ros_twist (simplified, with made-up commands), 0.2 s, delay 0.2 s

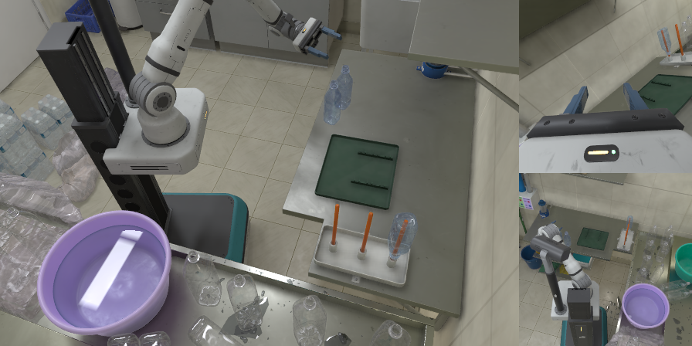R 612 219 1045, 77 -64 1, -57 -69 -44, 66. Camera 525 -988 1892, -10 62 -78, 99 7 -8

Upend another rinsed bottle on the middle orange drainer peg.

twist: {linear: {x: 0.002, y: 0.087, z: -0.263}, angular: {x: -0.54, y: 0.42, z: 0.07}}
gripper: {position: 0.066}
